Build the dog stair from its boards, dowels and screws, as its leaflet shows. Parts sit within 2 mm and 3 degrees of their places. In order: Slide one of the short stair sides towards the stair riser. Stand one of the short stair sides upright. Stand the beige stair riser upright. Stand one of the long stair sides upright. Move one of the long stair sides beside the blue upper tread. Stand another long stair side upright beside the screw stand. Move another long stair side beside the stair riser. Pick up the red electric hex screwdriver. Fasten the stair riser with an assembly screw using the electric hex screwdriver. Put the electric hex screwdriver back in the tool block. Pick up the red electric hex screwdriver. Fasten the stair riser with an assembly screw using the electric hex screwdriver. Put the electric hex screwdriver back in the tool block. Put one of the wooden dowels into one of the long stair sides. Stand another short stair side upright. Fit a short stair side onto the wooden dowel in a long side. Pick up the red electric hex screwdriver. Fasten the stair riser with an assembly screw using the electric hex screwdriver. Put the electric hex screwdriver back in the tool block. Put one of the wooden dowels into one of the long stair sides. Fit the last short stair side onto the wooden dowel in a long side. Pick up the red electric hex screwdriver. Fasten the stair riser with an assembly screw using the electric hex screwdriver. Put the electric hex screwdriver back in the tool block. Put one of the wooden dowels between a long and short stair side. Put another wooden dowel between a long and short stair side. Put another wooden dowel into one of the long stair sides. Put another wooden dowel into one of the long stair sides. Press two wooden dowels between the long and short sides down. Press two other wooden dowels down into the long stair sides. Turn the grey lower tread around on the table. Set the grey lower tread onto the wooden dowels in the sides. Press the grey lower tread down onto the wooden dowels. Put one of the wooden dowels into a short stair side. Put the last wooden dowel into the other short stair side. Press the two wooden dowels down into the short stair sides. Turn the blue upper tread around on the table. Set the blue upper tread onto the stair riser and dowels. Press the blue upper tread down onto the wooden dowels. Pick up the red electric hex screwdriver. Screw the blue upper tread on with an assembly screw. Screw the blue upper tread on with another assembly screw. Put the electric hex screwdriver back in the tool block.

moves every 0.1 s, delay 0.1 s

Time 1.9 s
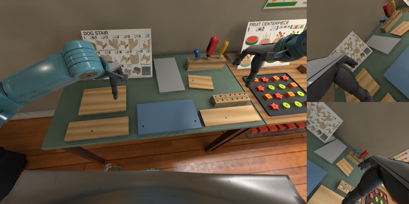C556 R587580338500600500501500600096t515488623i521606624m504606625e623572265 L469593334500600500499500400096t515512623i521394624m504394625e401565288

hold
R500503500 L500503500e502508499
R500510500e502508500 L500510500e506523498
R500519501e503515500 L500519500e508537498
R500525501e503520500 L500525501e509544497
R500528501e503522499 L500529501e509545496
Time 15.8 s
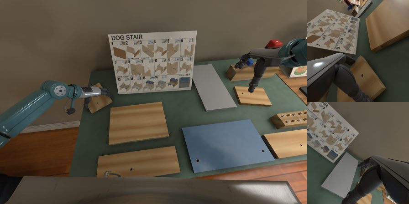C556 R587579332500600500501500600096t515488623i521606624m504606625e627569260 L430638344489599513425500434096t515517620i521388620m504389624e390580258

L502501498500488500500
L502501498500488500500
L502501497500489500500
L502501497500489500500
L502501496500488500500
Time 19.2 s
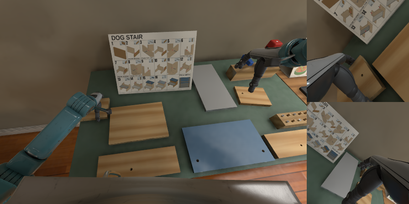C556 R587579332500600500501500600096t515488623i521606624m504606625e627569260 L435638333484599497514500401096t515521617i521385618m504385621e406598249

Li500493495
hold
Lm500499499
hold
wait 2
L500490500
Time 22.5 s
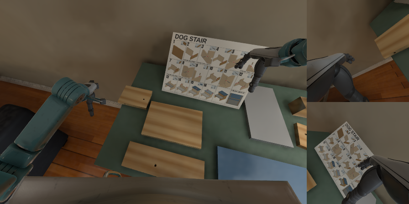C556 R587580332500600500501500600096t515488623i521606624m504606625e627569260 L435621333484599497514500401096t515531612i521376612m504375613e405596254

Lt510492505i500498499m500499500
Lt542467507i502491495m500494500
Lt562436496i504489493m500486498
Lt554410475i505487490m500479493
Lt514404459i503491492m500482492
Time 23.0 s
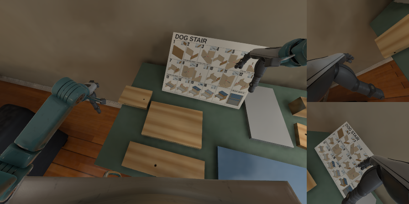C556 R587579332500600500501500600096t515488623i521606624m504606625e627569260 L435621333484599497514500401096t556502619i523368608m504368613e405596254

Lt481425462i502492492
Lt474459479
Lt486487495i498504504m500501502
Lt492507508i492532524m499531519
Lt488524513i490565531m500582512
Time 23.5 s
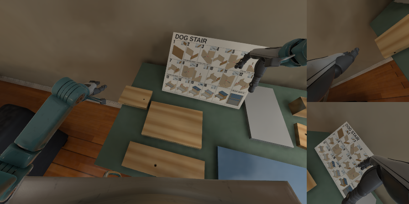C556 R587579332500600500501500600096t515488623i521606624m504606625e627569260 L435621333484599497514500401031t563400575i526358599m504350605e405596254

Lt477537510i494583519m501596478
Lt467545498i498560505m503570452
Lt474534495i500529497m502527458
Lt483520494
Lt492508498i500504499m500501494
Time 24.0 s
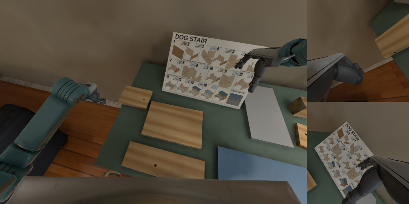C556 R587579332500600500501500600096t515488623i521606624m504606625e627569260 L435621333484599497514500401000t530447584i517447626m506455580e405596254

Lt498501498
Rt511507502i500505498m500502500 Lt498501499i500503499
Rt543533499i502515493m500510498
Rt559563483i504530481m500524494 Lt499501499
Rt545585463i505529479m500538483
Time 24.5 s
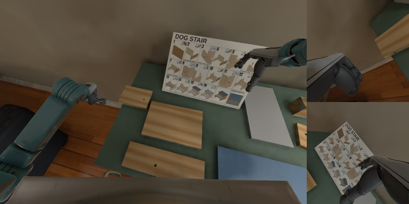C556 R587579332500600500501500600096t531497625i522611622m504610625e627569260 L435621333484599497514500401000t521455581i517452625m506456574e405596254

Rt501586453i504523479m500534480 Lt500500499
Rt483556467i502511489m500517488
Rt482524486i500503496m500508492
Rt490506499i498495505m500499500
Rt495491507i492467524m500466519
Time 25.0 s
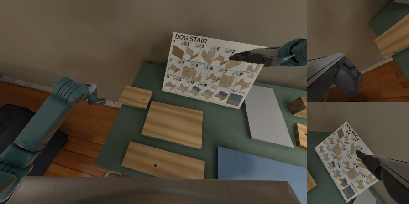C556 R587579332500600500501500600031t563599577i526642599m504650606e627569260 L435621333484599497514500401000t521456580i517452624m506456574e405596254

Rt490477512i490434528m500416512
Rt480463509i493424519m502404477
Rt469455498i498443504m502433455
Rt475467493m502474462
Rm501495485
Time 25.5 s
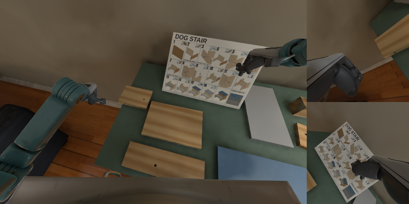C556 R587579332500600500501500600000t539566588i516562628m505549594e627569260 L435621333484599497514500401000t521456580i517452624m506456574e405596254

Rt492491497
Ri500498499m500500495
R491505503499501501500t497497498i501494498 L503500505499501498500
R480511506498502503500t498499499 L507501511497503496500
R470516510497503504500i500497499 L509501516496504494500
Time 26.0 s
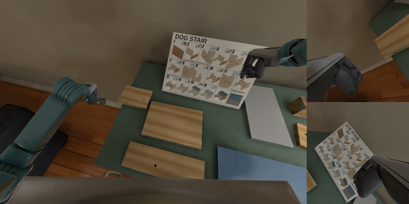C556 R586580333500600499501501600000t522545581i517551625m506544576e626570261 L436621334484599497513499401000t521456580i517452624m506456574e405596255

R464520512497504505500i500499500 L510501518496504493500
R460522513497504506500 L510500519496504493500
R458523514497505506500i500499500 L511501519495504493500
R456523515497505506500 L512501520495504492500
R456524514496504506500 L513501521495505492500
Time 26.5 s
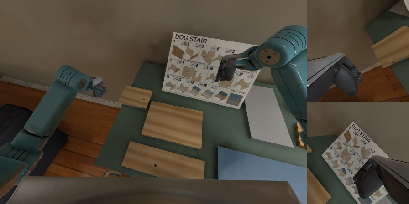C556 R567590338490599494508507599000t521544580i517548625m506544575e613578272 L441621342495599490505490401000t521456580i517452624m506456574e410594264

R457525513496504506500 L512501521495505492500
R457524514497505507500 L513501521495505492500
R456524514497505507500 L512501521495505492500
R456524514497505506500 L512502521495505492500
R457524514497504506500 L512502521495504492500
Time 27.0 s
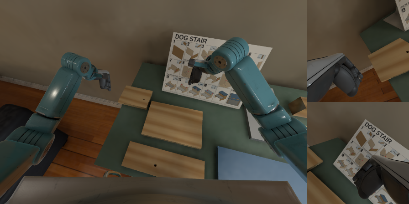C556 R544603345478597488515516598000t521544580i517548624m506544575e595586279 L448622353508598480494480402000t521456580i517452624m506456574e416591275

R457524513496504506500 L512502520496504492500
R458524513496505506500 L512501519496504493500
R458523513497505506500 L511501519496504493500
R462522513498504506500 L510501517496504494500
R466519511498504505500 L509502515497504494500
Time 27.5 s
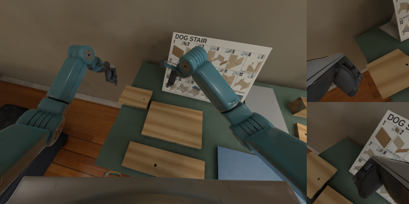C556 R521615352467593483521525595000t521544580i517548624m506544575e577589284 L455623363520593470484473405000t521456580i517452624m506456574e424585286

R472516509498503504500 L508501514497503495500
R477513507499503504500 L506501512497502496500
R486508505 L505500508
R495503502500501501500 L502500503500501499500
hold
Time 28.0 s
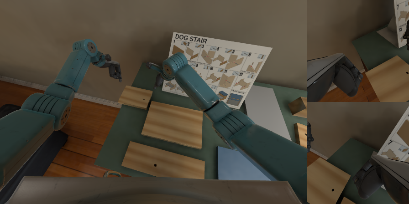C556 R507623356460590482524530592000t521544580i517548624m506544575e565588285 L459623369525590464477469408000t521456580i517452624m506456574e430577294

hold
L500500500
hold
L500501500
R500508500 L501509500
R499519500 L502518500
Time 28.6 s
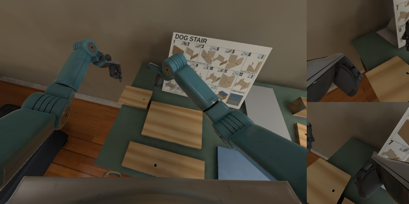C556 R507623357460590482524530592000t521544580i517548624m506544575e565588286 L459624369525590464476470408000t521456580i517452624m506456574e430577294

R498524500 L503524499
R498523501 L502524499
R498519501 L502519499
R499515500 L502514500
R498510500 L502510500
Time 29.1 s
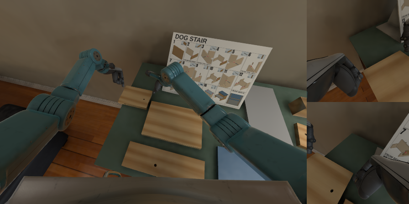C556 R506634357460590481524530592000t521544580i517548624m506544575e563590284 L460634369526590464476469408000t521456580i517452624m506456574e433578294

R497507500 L502507499
R496504501 L504504499
R495502502 L506502498
R496500502
Ri500501500 Li500501500
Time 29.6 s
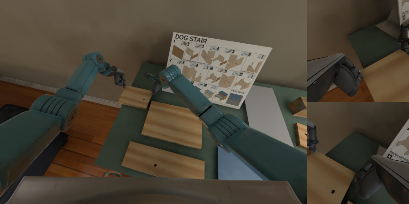C556 R505637357460590481524530592000t521544580i517547624m506544575e562590284 L462637369525590464476470408000t521456580i517452624m506456574e434579293

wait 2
L503500500
Li500499500
R497497500i499503501 L503498500
R497493500 L503494500
R497488500i499504501 L503489499i500498501
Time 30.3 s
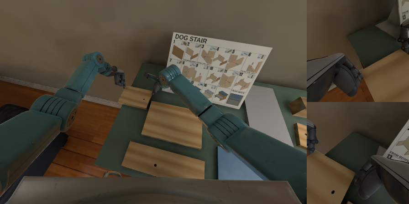C556 R505637357460590481524530592000t521544580i517547624m506544575e561590284 L462637369525590464476469408000t521456580i517454624m506456574e434579293

R497485500 L504486499500500499500
R497483500 L503484499i500497501
R497482500i500503501 L503482499i500499500
R497481499 L503482498500500499500
R498480499502499501500 L504481498502500499500
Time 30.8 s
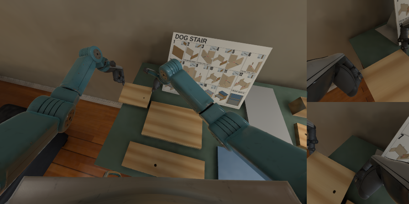C556 R505629357460590482524530592000t521544580i517549625m506544575e562589285 L462629368525590464477470408000t521456580i517452625m506456574e432579293

R498480499505499500500i500501500 L504481497505500498500i500498501
R498481497510500498500 L504482496509500497500
R498484495514500497500 L503484495513500495500
R497485495517500496500 L503486495516501494500
R497485495518500495500i500502500 L503487495518501494500
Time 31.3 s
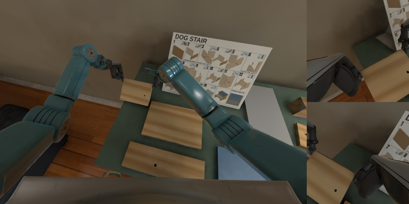C556 R505621356464593496525514596000t521544580i517548624m506544575e565591283 L462621368529593478476485404000t521456580i517451625m506456574e427585287

R497487495519499495500 L503488495519500494500i500501500
R498489495519499496500 L503489494519500494500
R498490495519499496500i499504501 L503490494519501494500i500502499
R497491494519500495500 L503491494519501494500
R497493494519500495500 L503493494519500494500i500502499
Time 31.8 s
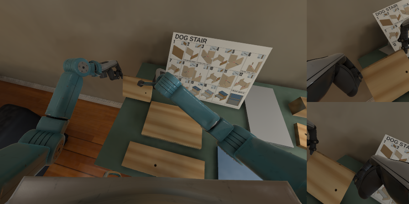C556 R506615355472592527525480595000t521544580i517547624m506544575e570596277 L463615366538592510476520405000t521456580i517451625m506456574e422595273

R498494495519499496500i499504501 L504495494518500494500i500499501
R498495495519499496500i499504501 L504496494518501494500i500498501
R498496495519499496500 L504497494518501494500
R498498495518499496500i499504501 L504497494518500495500i500502500
R498499495515500496500 L504499495516500495500i501504499
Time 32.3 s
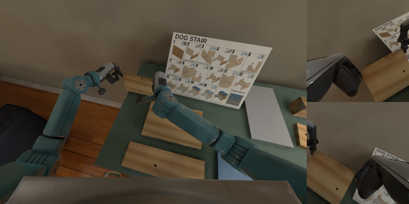C556 R506612354480580556521448583000t521544580i517549625m506544575e573600270 L464612365545581538479551417000t521456580i517449626m506456574e421601260

R498499496513500497500 L504499497513501496500i501504499
R497499498509499498500 L503501498509501497500i501504499
R497500499505499499500
L504501498
R496501499 L504501498
